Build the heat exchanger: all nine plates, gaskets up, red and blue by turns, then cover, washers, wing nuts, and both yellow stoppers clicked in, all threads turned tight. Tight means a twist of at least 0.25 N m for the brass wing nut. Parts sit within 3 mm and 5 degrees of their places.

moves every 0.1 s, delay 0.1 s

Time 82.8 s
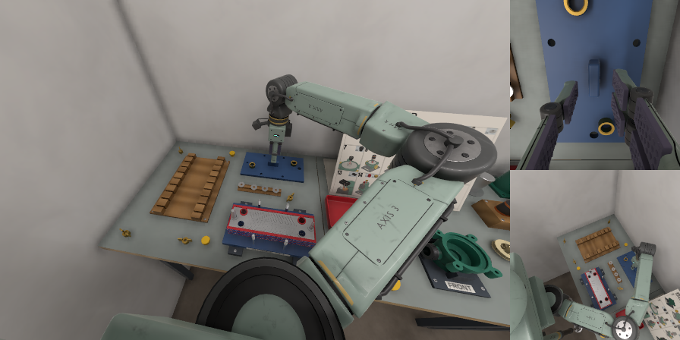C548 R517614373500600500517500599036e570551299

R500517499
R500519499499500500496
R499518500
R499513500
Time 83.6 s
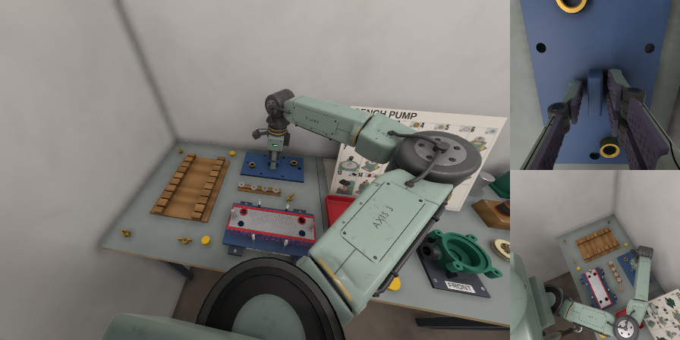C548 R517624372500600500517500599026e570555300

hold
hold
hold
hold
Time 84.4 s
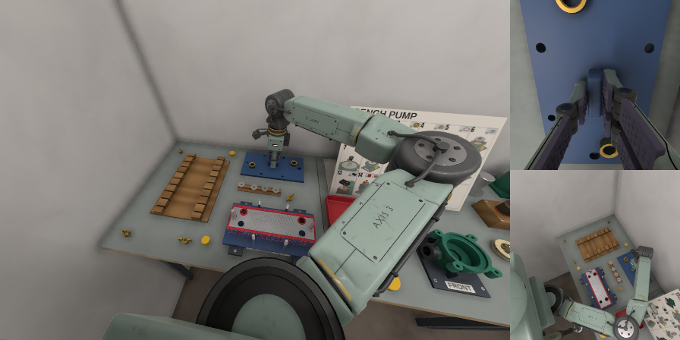C548 R517624372500600500517500599014e570555300

hold
R500492500
R500481499
R499466496501500500500
R499454490
R498455479e507492486
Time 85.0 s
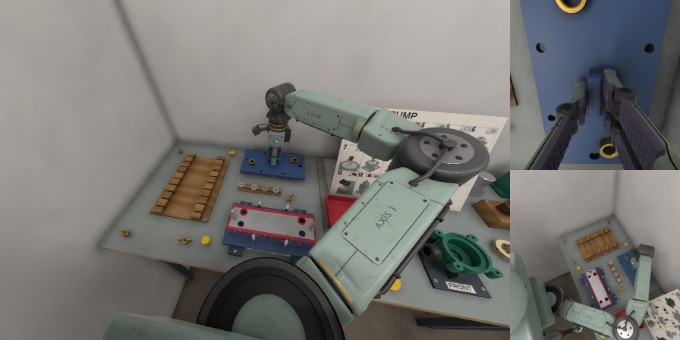C548 R517618371500600500517500599014e570552298

R497461469500502500500e511497482
R498472468500509500500e509489478
R498475471499519500500e506485479
R499482479499531500500e505495488
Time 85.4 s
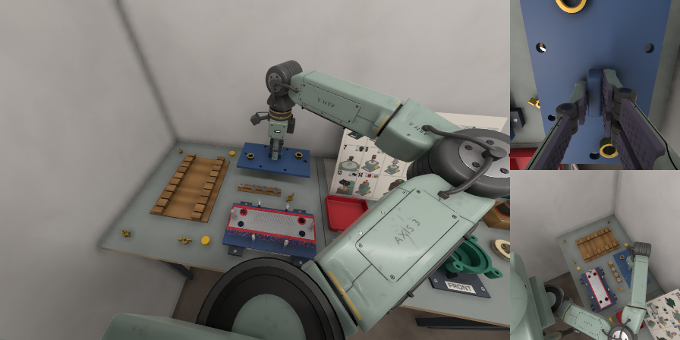C548 R516601359500600501526499596014e574546289

R500488487500542500500e504498491
R500492491500546500500e503501495
R500491491500547500500e502495492
R500491490500546500500e503498493
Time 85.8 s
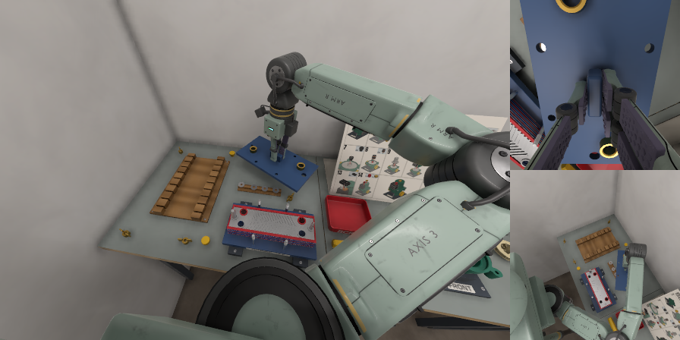C548 R516597353500600500573500569014e575546286

R500490490500548500500e502495492
R500492490500547500500e503500494
R501493490500547500500e502496492
R500494490500547500500e503501494
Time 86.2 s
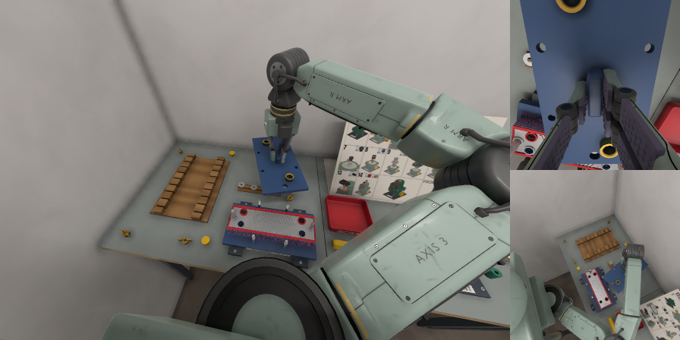C548 R516594349500600500600500495014e577544282

R500494490500546500500e502497493
R500497490500547500500e503501494
R500497490500547500500e502497492
R500497490500547501500e503501494
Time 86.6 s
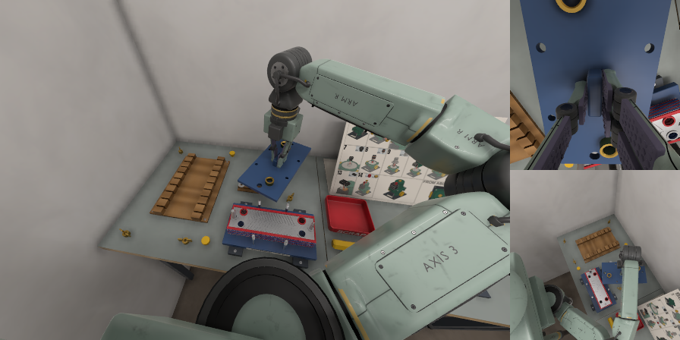C548 R516593345501600500578500437014e577544280

R500497490500547500500e502496492
R501497491500546500500e502500494
R500497492500542500500e502499494
R500497493500532500500
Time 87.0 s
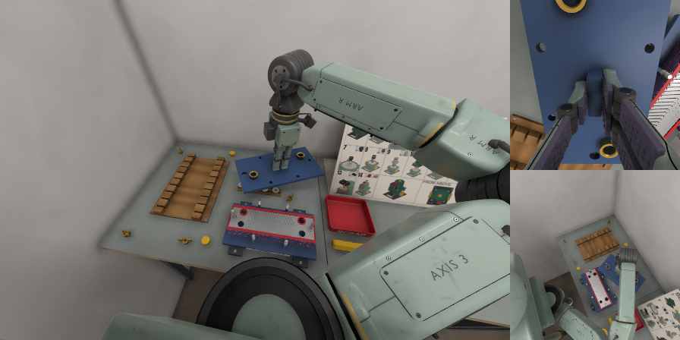C548 R516593341500600500510500400014e579544276

R500497495500520500500
R500497498500509500500
hold
hold
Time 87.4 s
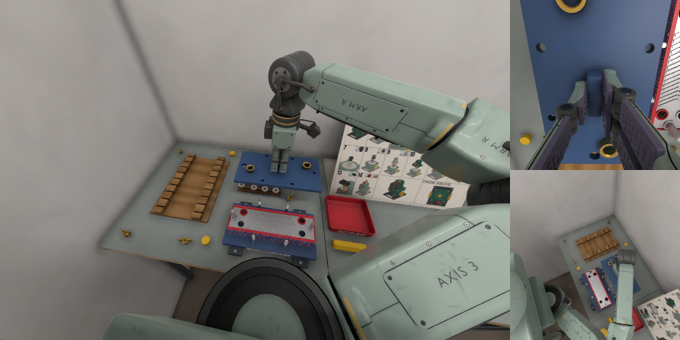C548 R516593339500600500484500401014e578542274

hold
B498500500
B491500500
R500497499 B477501500
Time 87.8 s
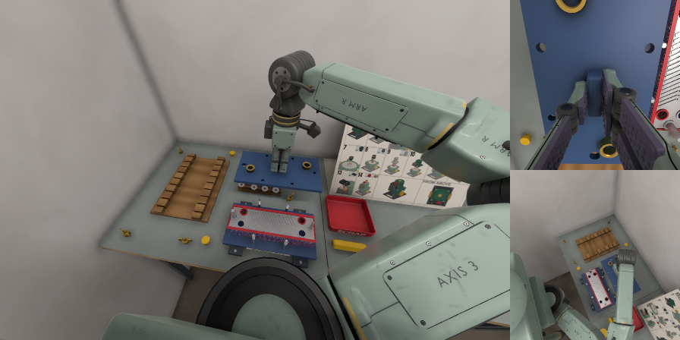C548 R516593339500600500484500401014e578541274

R500496498500500500500 B462501500
R499495497 B451501500
B445501500
B447501500
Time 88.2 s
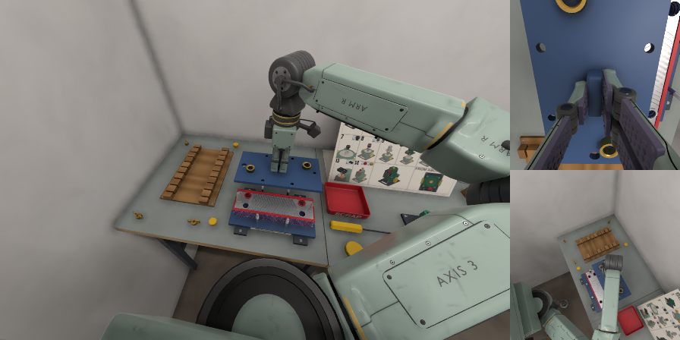C548 R516593339500600500484500401014e578542274

B454500501
B466500501
B482500500
hold
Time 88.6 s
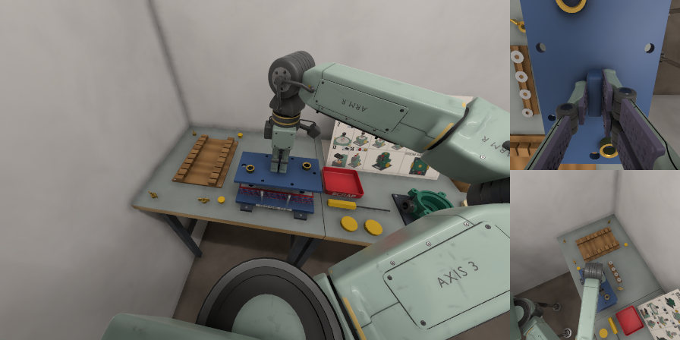C547 R516593339500600500484500401014e578542275

hold
hold
R500497499
hold
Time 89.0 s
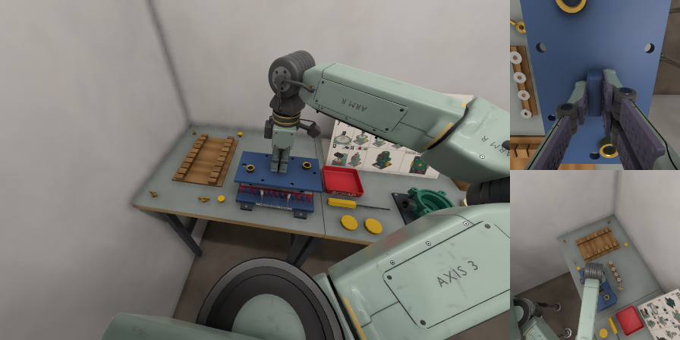C548 R516593339500600500484500401014e578542274

hold
R500502500
R500507500
R500510500
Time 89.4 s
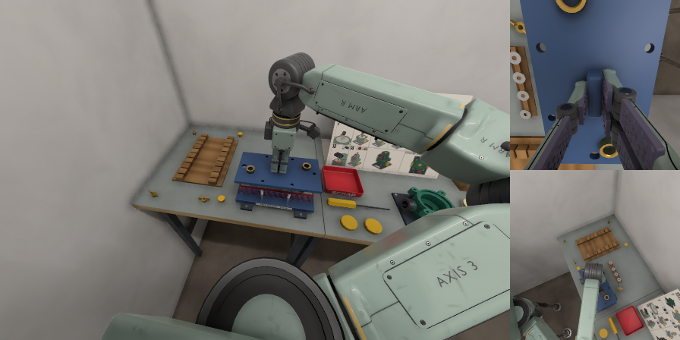C548 R516595339500600500484500401014e579542274

R500510499
R500508499
R500507500
R500507500
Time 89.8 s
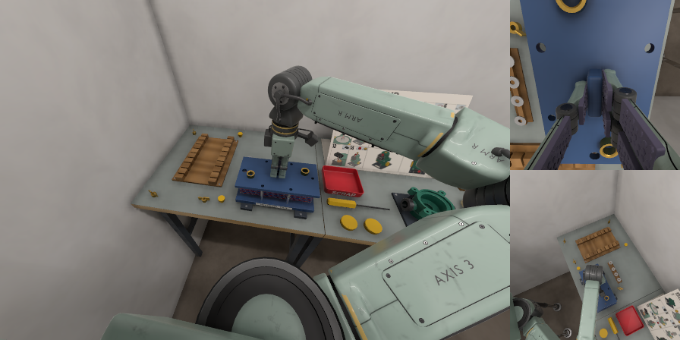C548 R516600339500600500484500401014e579544275

R500508499500500500500
R500509499
R500510499
R500508499
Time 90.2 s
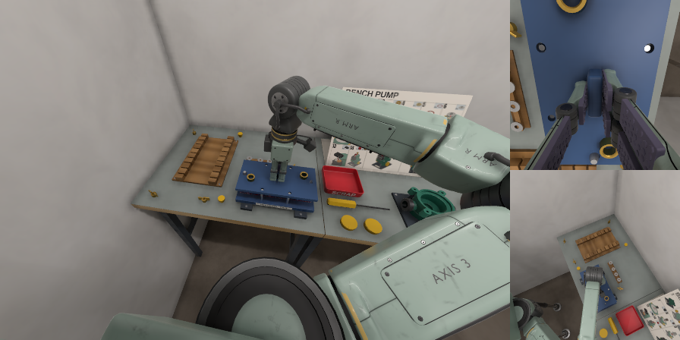C548 R516605339500600500483500401014e580545275

R500506499
R500503499
R500501499
R500500499500500500500
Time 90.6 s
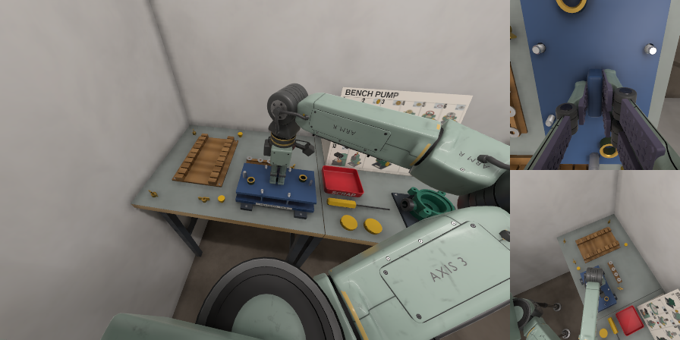C548 R516608339500600500483500401014e580547275

hold
hold
R500497500
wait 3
R500500500500500500518
hold
hold
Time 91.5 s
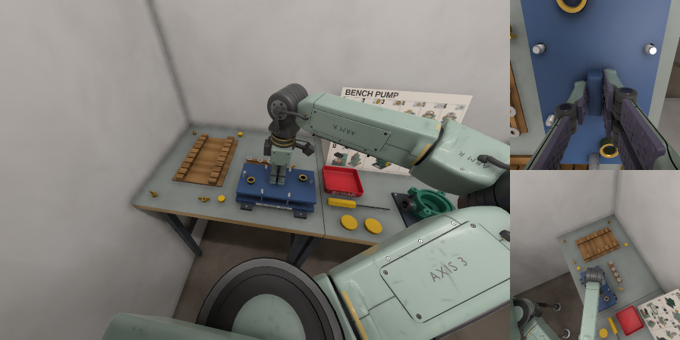C548 R516608339500600500483500401021e580547275

hold
hold
hold
R500497500
R500491500
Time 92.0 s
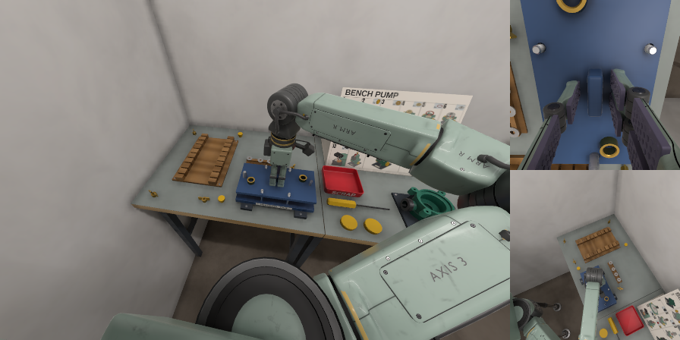C548 R516608339500600500483500401032e580546275

R500484502
R501477507
R503478518
R507488535
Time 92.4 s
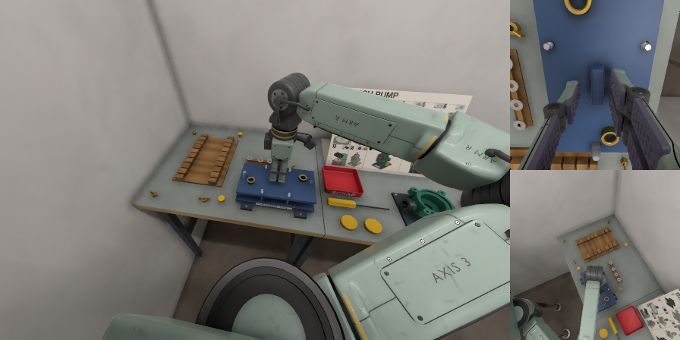C548 R517601341500600500483500401032e579544275

R510498550
R512506557e487511537
R511515556
R509531547501500500500
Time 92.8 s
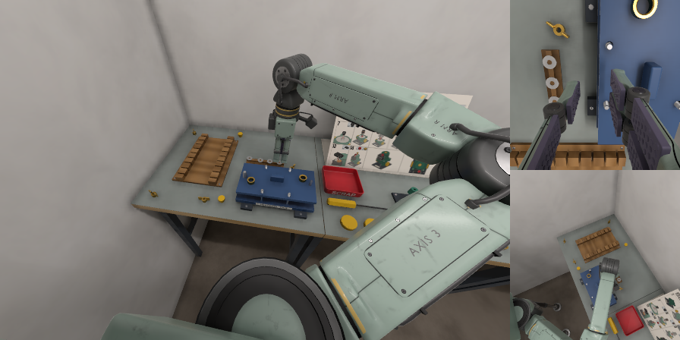C548 R521599360500600499483499401032e574545288

R507542534
R505543521
R502533510
R501521504
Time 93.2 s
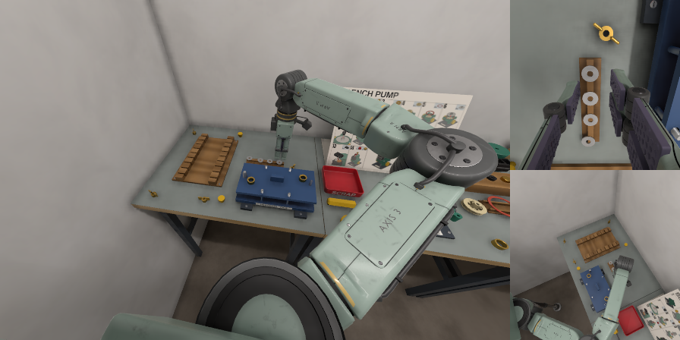C548 R524616376500600499483499401032e571555299

R500510501
hold
hold
R500500500
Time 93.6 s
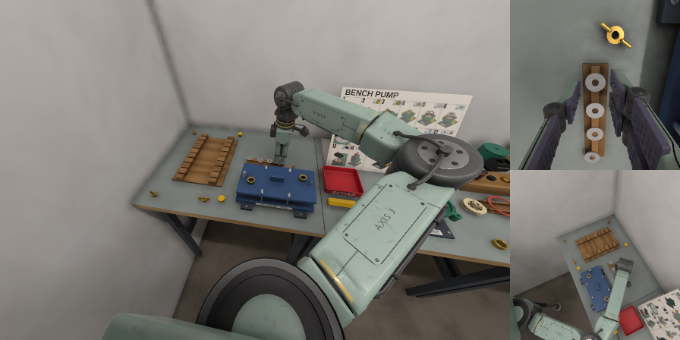C548 R524620376500600500483500401032e571556299

hold
hold
R500505500
R500509500
R500511500
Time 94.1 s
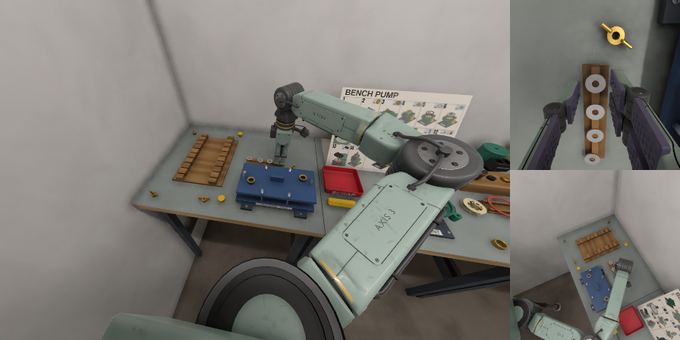C548 R524622376500600500483500401032e571557299

R500510500
R500506500
hold
hold
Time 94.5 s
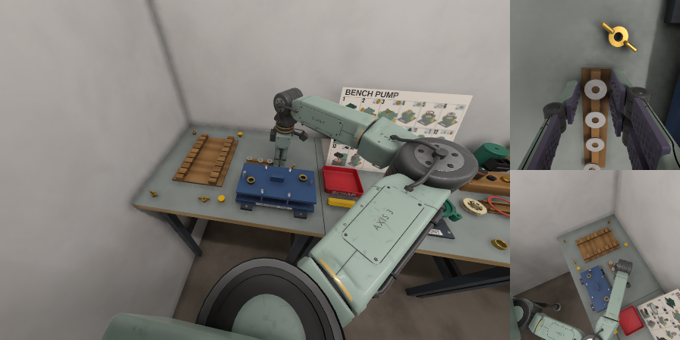C548 R524625376500600500483500401032e572558300

R500500500500500500483
hold
hold
hold
hold
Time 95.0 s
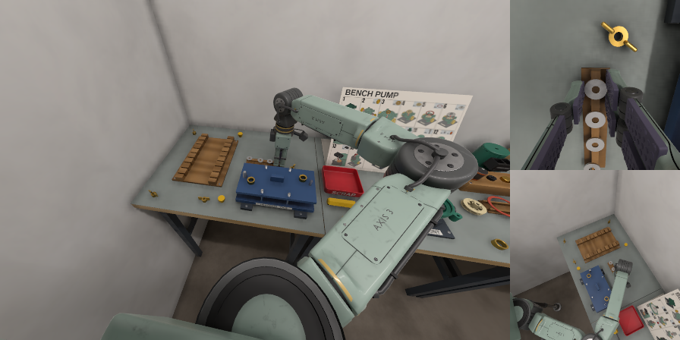C548 R524625376500600500483500401022e572558300

hold
R500500500500500500493
hold
hold
R500500500500500500504
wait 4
R501500501
hold
hold
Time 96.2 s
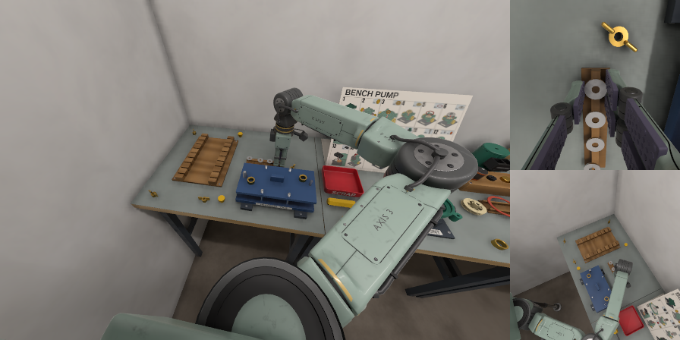C548 R524625376500600500483500401021e572558300

hold
R500492500
R500481499
R501467495
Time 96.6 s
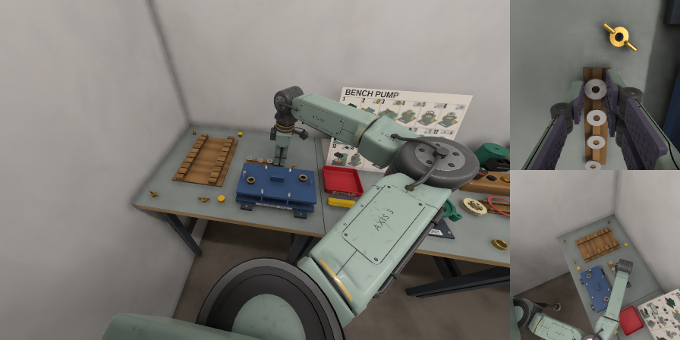C548 R524622377500600500483500401021e571558300

R502456489
R504451479e504479482
R506452468499500500500
R508465457
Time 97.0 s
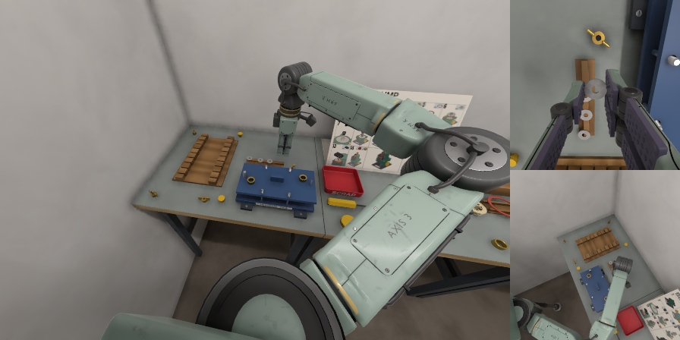C548 R525603370500600501483501401021e572550294

R509480453
R508491463
R505496476
R502500488
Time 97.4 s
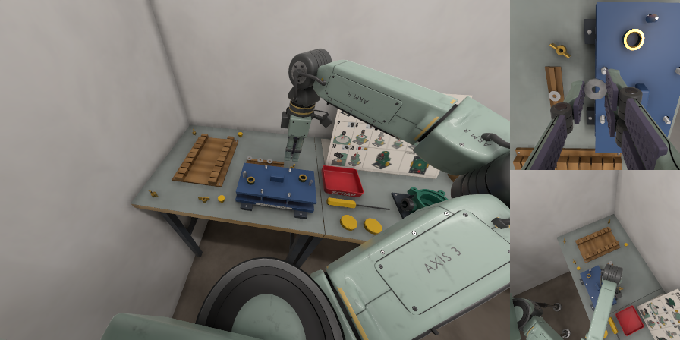C548 R529595353500600501483501401021e578544279

hold
hold
hold
R500507501
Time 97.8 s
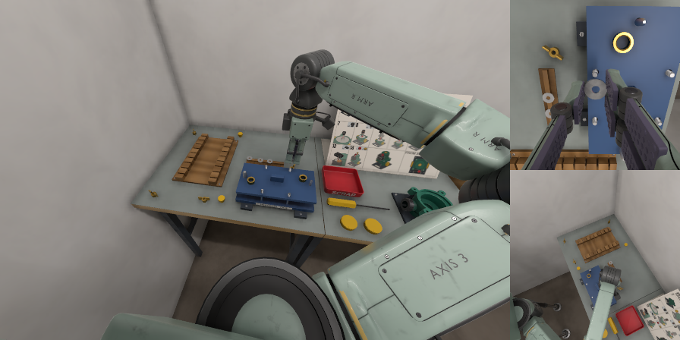C548 R529595351500600500483500401021e578544276

R500516501
R500523500
R500525500
R500519500
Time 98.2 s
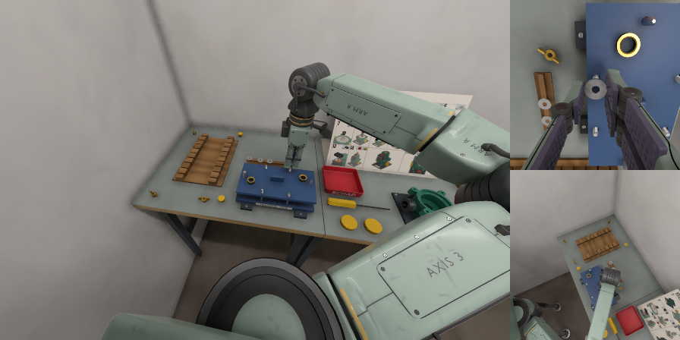C548 R529604351500600500483500401021e580547277

R500512500
R500507500
R500506500
hold
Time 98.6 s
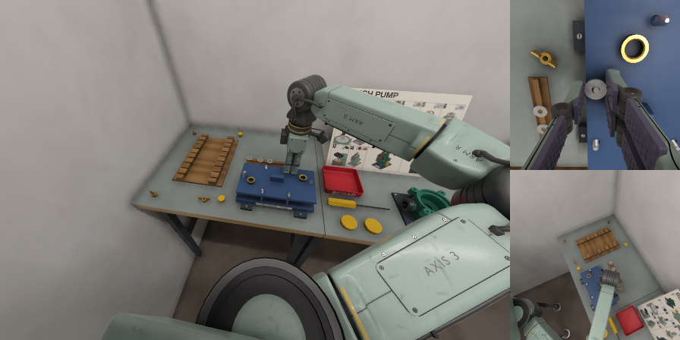C548 R529608351500600500483500401021e580548277

R500501500
hold
hold
R500500500500500500510
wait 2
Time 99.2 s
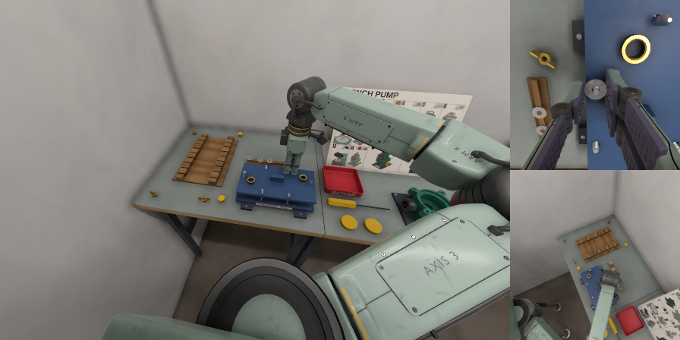C548 R529608351500600500483500401024e580549277

hold
hold
hold
R500496500e501503501
R500489500e500499500
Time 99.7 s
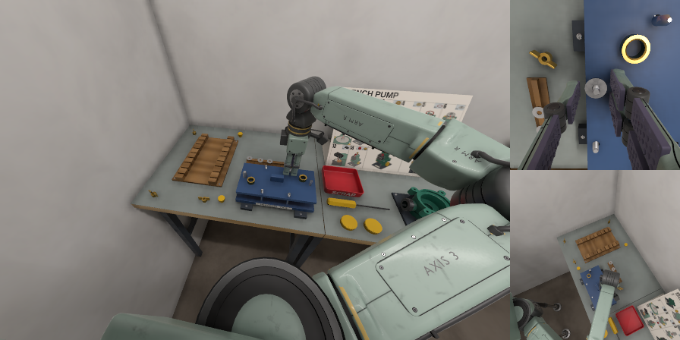C548 R529608351500600500483500401032e580549277

R499482502
R497475505
R492479514
R485489528
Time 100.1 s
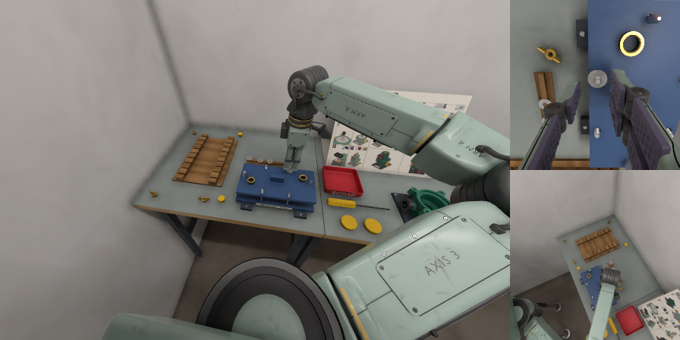C548 R528600353500600500483500401032e578545280

R479502539
R476513544
R477524542
R482538534
